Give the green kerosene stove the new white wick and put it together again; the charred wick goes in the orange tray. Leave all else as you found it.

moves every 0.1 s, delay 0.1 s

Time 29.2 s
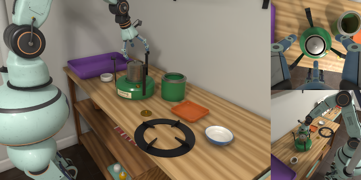C527 R498588543527593525524519405116t500434647i557533647m443533647e433469486

R502516501488499513500
R501517500488500513500
R501518501489500512500
R501522501491499510500
R501526501494499507500t500505500i495498500m504498500
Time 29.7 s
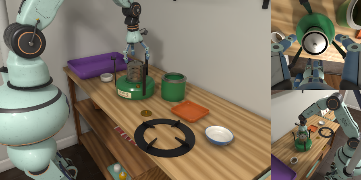C527 R498598544505600504522503403116t500434647i557533647m443533647e443480495

R501524500497500503500i495497501m505497501
R500517500i496498500m503498500
R499509500t500503501i495497501m506497501
Rt500501500i499500500m500500499
R500500500t500502500i494497500m506497500
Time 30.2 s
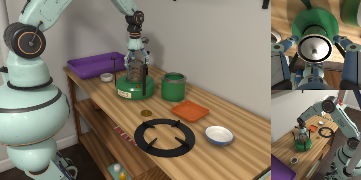C527 R498607544500600500522500403103t500440647i552530647m449529647e449487500

Ri497498499m503499499
Rt500510500i491494500m510494500
Rt500511500i490494500m499500500
Rt500499500i494497500m501499500
Rt500503500i495496500m508495500
Rt500508500i489492499m518489499
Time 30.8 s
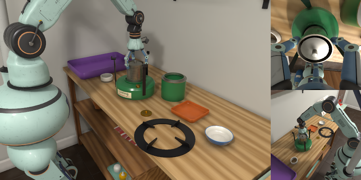C527 R498607544500600500522500403094t500444647i545527647m451529647e449487500

Rt500514499i484490498m522488498
Rm519489498
Ri483492497
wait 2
R500491500
R500480500
